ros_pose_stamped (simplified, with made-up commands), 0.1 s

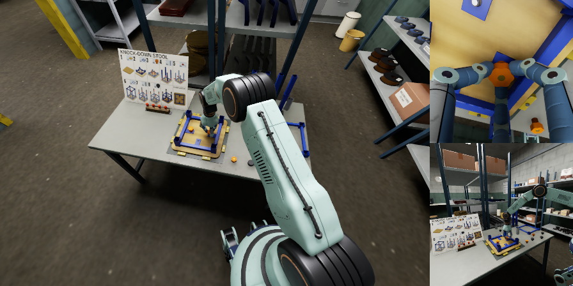R 589 104 54, -1 0 -100, -49 -87 0, 21, tips 0 -18 145, 16 9 145, -16 9 146. Base. Camera 42 195 783, 54 -12 -84, -21 -98 0
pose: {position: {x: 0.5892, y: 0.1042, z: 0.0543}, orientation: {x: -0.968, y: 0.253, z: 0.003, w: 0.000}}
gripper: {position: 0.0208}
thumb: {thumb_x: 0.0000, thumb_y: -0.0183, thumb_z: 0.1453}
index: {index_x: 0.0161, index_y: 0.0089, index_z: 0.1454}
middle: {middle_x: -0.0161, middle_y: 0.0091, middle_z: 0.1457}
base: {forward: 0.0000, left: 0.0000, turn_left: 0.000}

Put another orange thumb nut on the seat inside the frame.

pose: {position: {x: 0.5898, y: 0.1033, z: 0.0542}, orientation: {x: -0.974, y: 0.227, z: 0.003, w: 0.000}}
gripper: {position: 0.0186}
thumb: {thumb_x: 0.0000, thumb_y: -0.0203, thumb_z: 0.1453}
index: {index_x: 0.0171, index_y: 0.0099, index_z: 0.1454}
middle: {middle_x: -0.0171, middle_y: 0.0101, middle_z: 0.1457}
base: {forward: 0.0001, left: 0.0001, turn_left: 0.000}
